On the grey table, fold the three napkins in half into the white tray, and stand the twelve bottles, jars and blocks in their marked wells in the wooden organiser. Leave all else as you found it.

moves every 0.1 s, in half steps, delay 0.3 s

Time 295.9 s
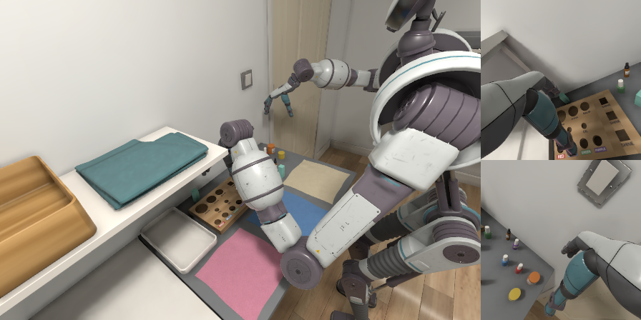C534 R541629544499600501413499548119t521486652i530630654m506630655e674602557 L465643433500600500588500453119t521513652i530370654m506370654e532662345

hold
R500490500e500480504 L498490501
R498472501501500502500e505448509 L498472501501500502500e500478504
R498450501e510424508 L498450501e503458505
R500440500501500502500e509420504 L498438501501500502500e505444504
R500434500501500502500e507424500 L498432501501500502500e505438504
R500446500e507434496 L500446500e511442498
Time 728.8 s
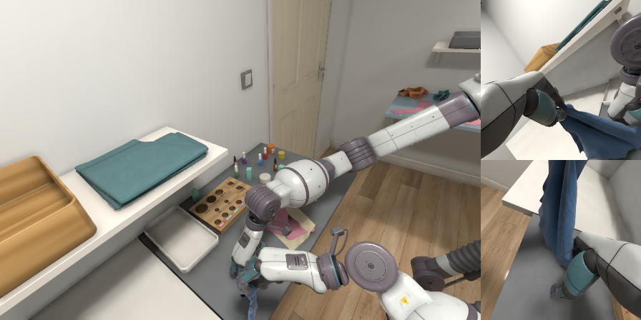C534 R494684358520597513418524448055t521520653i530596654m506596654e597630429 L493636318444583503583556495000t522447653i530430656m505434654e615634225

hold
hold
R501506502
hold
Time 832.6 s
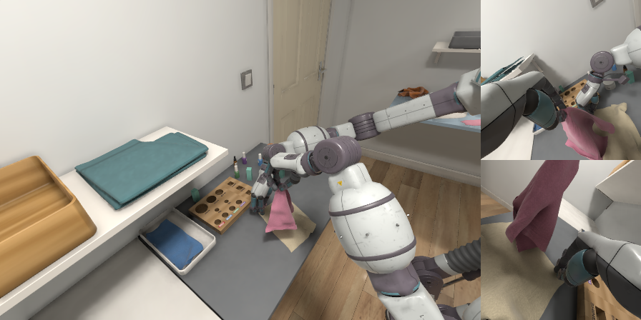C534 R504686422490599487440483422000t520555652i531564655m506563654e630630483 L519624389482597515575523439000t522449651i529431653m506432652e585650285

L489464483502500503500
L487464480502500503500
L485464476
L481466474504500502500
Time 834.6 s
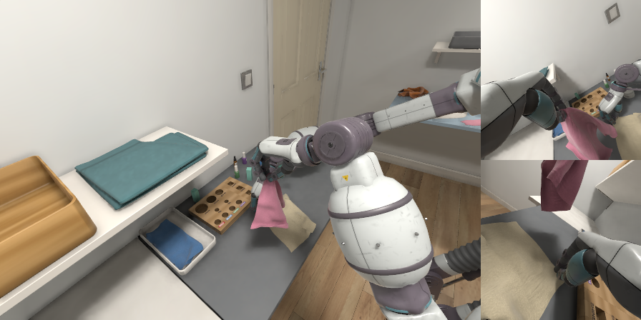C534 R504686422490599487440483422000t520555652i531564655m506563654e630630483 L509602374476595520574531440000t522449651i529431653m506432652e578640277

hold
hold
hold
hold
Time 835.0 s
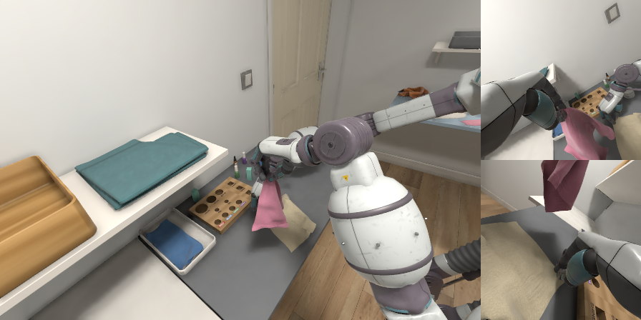C534 R504686422490599487440483422000t520555652i531564655m506563654e630630483 L509602374476595520574531440000t522449651i529431653m506432652e578640277

hold
hold
hold
hold
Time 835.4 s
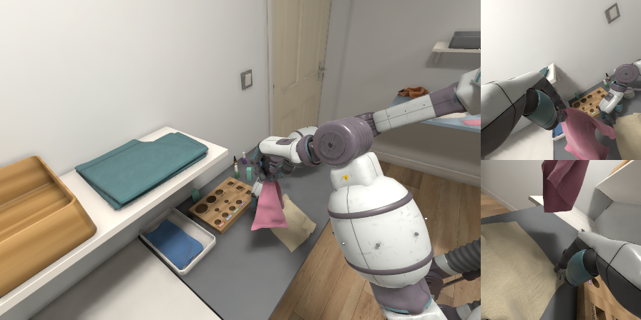C534 R504686422490599487440483422000t520555652i531564655m506563654e630630483 L509602374476595520574531440000t522449651i529431653m506432652e578640277

hold
hold
hold
hold
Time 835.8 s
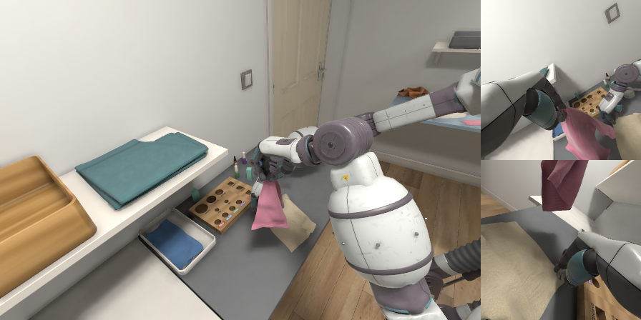C534 R504686422490599487440483422000t520555652i531564655m506563654e630630483 L509602374476595520574531440000t522449651i529431653m506432652e578640277

hold
hold
hold
hold
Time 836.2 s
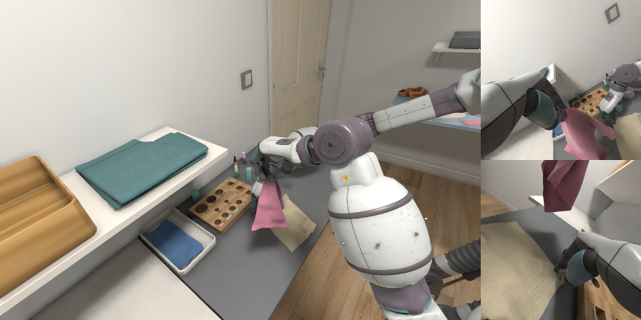C534 R504686422490599487440483422000t520555652i531564655m506563654e630630483 L509602374476595520574531440000t522449651i529431653m506432652e578640277

hold
hold
hold
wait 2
R500488500496504498500 L500500500500498500500
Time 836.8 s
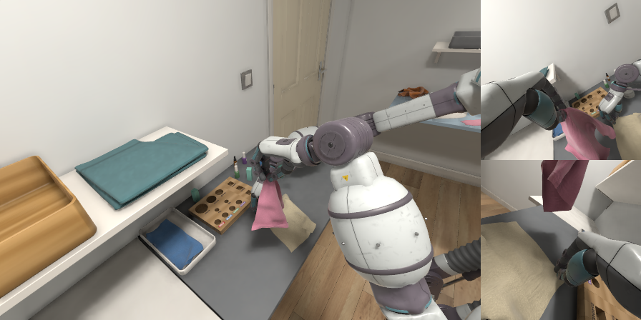C534 R504686422490599487440483422000t520555652i531564655m506563654e630630483 L509602374476595520574531440000t522449651i529431653m506432652e578640277

R501472502495506496500 L500500500500496500500
R502456503494510494500 L500500500500494500500
R505450504493512493500 L500500500500492500500
R506452506489516490500t503507498i498492497m500499499 L503502501500492500500
R507458507485520488500t502500500i499498499m500501500 L500502500500492500500
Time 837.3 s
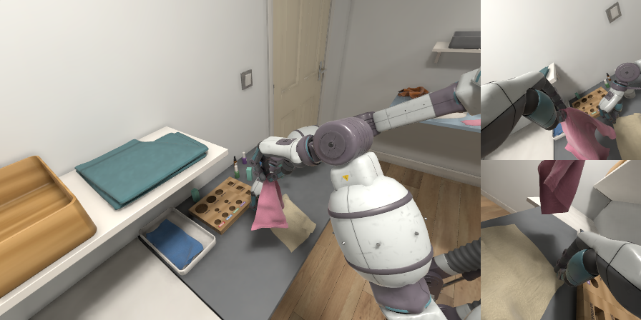C534 R504682422491598485438483424000t520555652i531564655m506563654e630628485 L509602374475595519575531442000t522449651i529431653m506432652e578641277

R510464508482524485500t501491501i500507500m500507501 L500502500500492500500
R510468508482524485500t501494501i500503500m500503501 L500500500500492500500
R510472508482524485500t501492501i500506500m500505501 L501500502500492500500
R511474507483524484500i499503500m500502500 L501500502498492501500
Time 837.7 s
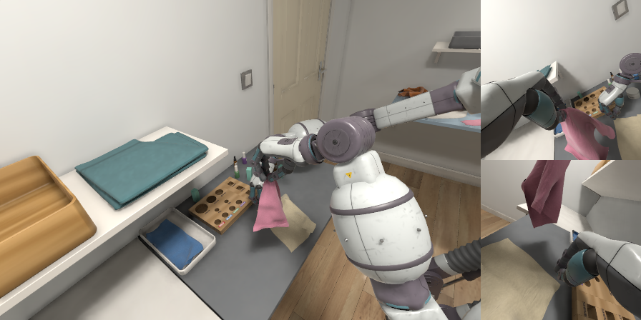C534 R506672422496597477427482434000t520553652i531565655m506565654e633627488 L509602374474595518578531446000t522449651i529431653m506432652e578641279

R512476509483524484500t500494500i499505500m500505500e519492519 L500500500497494499500
R513476506483522487500t500498500i500502500m500502500 L500498500500494500500
R512476504483522487500t501497501i500504500m500504500 L500500500500492500500
R511476503483524484500i500501500m500502500 L501500502500492500500
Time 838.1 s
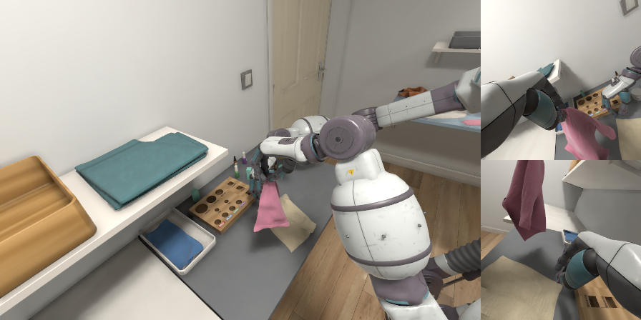C534 R509666424502594465415483451005t521545653i530571655m506570655e637626492 L509602374473595516581531450000t522449651i529431653m506432652e578641280

R510474501483524487500t501496500i500504500m500505500 L500498500500492500500
R511474498482522490500t500499500i500501500m500501500 L500500500500494500500
R512474497480522494500t500497500i500504500m500504500 L500502500500494500500
R513472494479524497500t500499500i500501500m500501500 L501500502500494500500
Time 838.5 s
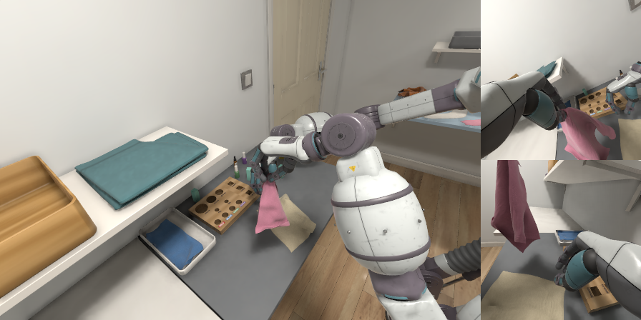C534 R511661424504588453406488468013t521541654i530574655m506574655e641625495 L509602374473595515584531455000t522449651i529431653m506432652e578641282

R515474493477524498500t500496500i500504500m500504500 L501500502500494500500
R514474492477522498500t500499500i500501500m500501500 L500498500498494501500
R513476490477522498500t500496500i500503500m500503500 L500500500498494501500
R512474485477524498500t500499500i500501500m500501500 L500500500500492500500
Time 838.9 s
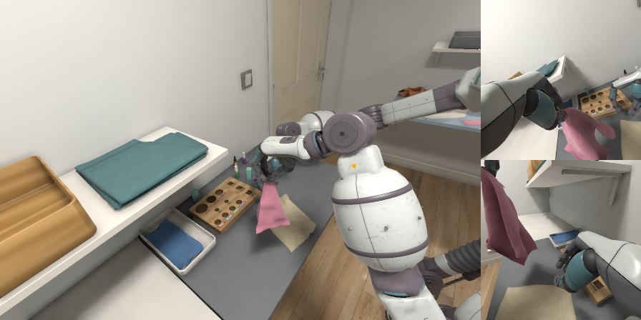C534 R514654423499580440402488486018t521539653i530577655m506578655e648627497 L509602374472595514586531459000t522449651i529431653m506432652e577642283

R514474484477524498500t500496500i500504500m500504500 L500500500500492500500
R513474483478524499500t500499500i500501500m500501500 L500500500500494500500
R513476480478522499500t500496500i500504500m500504500 L500500500500494500500
R512476478477522498500t500499500i500501500m500501500 L501500502500494500500
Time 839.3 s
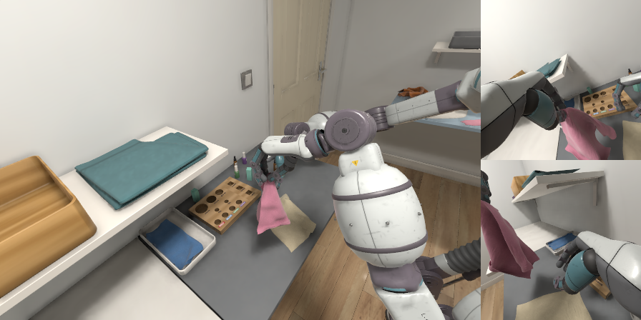C534 R516648420489569429401490505024t521536653i530580655m506580655e655631498 L509602374471595512588531463000t522449651i529431653m506432652e577642284

R511476477477524498500t500496500i500504500m500504500 L499500503500494500500
R513476475478524499500t500499500i499500500m500501500 L500500500500494500500
R512478474480522498500t500496500i500503500m500503500 L500500500500494500500
R510478475483518499500t500499500i500501500m500501500 L500500500500494500500
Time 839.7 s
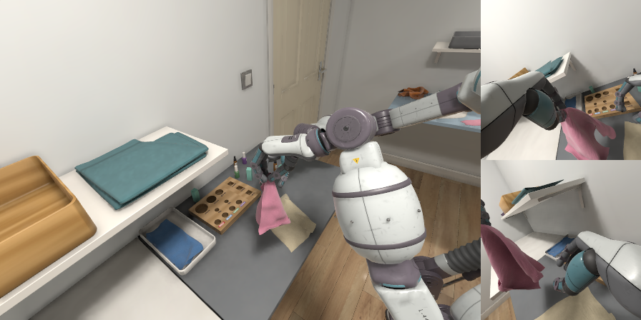C534 R518643416479559422402492521030t521533653i530583655m506584655e660635496 L510602374471595511589531467000t522449651i529431653m506432652e577642285

R508484479486514500500t501496500i500504500m500504500
R506490487490510499500t501494500i500506500m500506500e511526477 L500500500500498500500
R503496493494506499500t500491500i500509500m500509500e504512488
R501498497t500489500i500511500m500510500 L500500500
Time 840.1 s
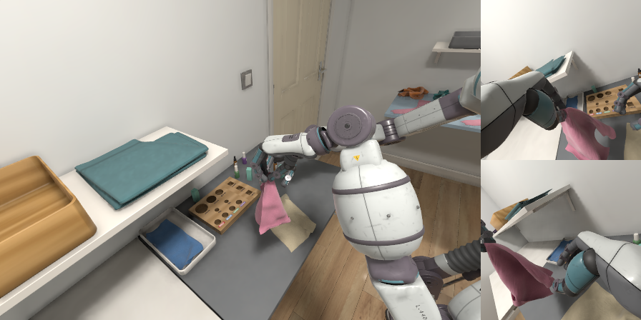C534 R520637410466547418408498538036t521530653i530586655m506586655e666646487 L510602374470595510590531471000t522449651i529431653m506432652e577642287

Rt500490500i500509500m500509500
hold
R500500500
hold
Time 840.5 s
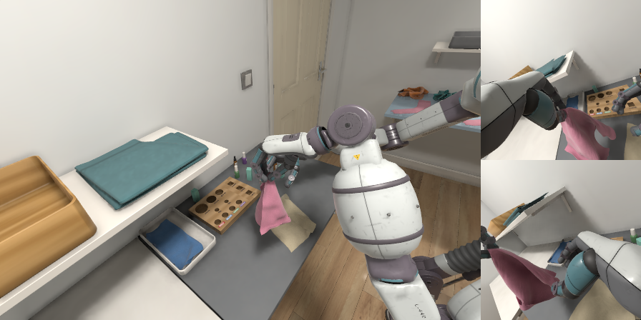C534 R521636409463544418409500542058t521519653i530597655m506597655e667648485 L510602374470595510591531471000t522449651i529431653m506432652e577642287

R500500500498500501500t500501500m500499500 L500498500
R497504499497498502500t500501500 L500492500
R494508499492494503500t500502500i500498500m500498500 L500484500
R493510500488490503500t500504500 L500476500499498503500e485484502
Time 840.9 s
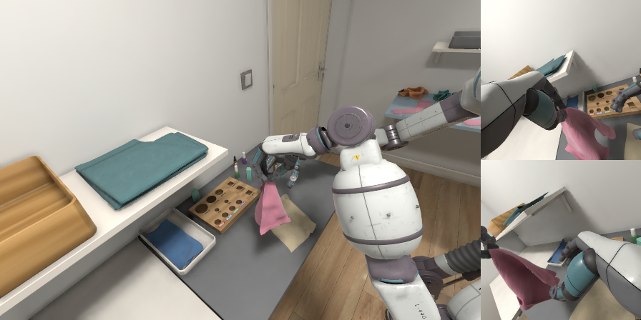C534 R521636409463544418409500541065t521515653i530601655m506601655e667648485 L509602374470595510591531471000t522449651i529431653m506432652e577642287

R489514502486488504500t500508499i500495499m500498499 L500470500
R489514502484486505500t500502500i500497500m500497500 L500464500499500503500
R488516500484486505500t500502500i500498500m500498500 L500462500
R488516500484488505500t500506500i500495500m500496500 L502464499501500502500
